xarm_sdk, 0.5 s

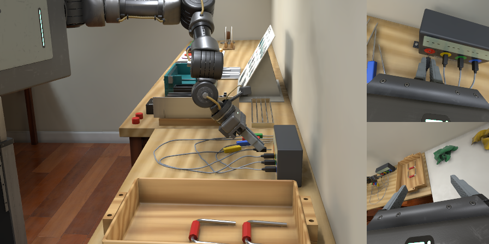R 476 -433 324, 72 39 -58, 35 -92 -18, 110. L 632 341 50, 66 26 -71, 36 -93 0, 11. Camera 1069 -875 513, -46 84 -29, 88 47 -4
right.set_servo_cartesian([476.5, -432.8, 324.5, -162.4, -52.7, 6.5])
right.set_gripper_position(850)
left.set_servo_cartesian([631.5, 341.1, 49.6, -179.7, -45.0, 20.9])
left.set_gripper_position(83)

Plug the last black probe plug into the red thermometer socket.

right.set_servo_cartesian([476.7, -433.3, 324.1, -162.4, -52.7, 6.5])
left.set_servo_cartesian([639.6, 343.4, 49.4, -179.6, -45.0, 20.8])
left.set_gripper_position(0)
